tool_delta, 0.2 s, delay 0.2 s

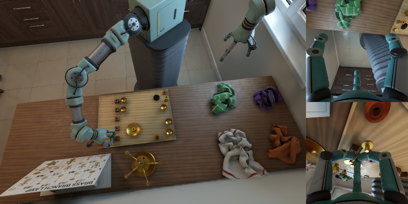R -280 958 166, 43 90 6, -12 0 99, 5, tips 0 -14 133, 8 5 131, -7 5 131. L 401 614 552, 0 100 0, -75 0 -66, 142, tips 0 82 147, 71 -41 147, -71 -41 147. Base. Camera 1010, -2 92 39, 100 2 0

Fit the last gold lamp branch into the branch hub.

R477500454501500502495t500505497i499497499m502497498 L500500500500500500500 B500500500
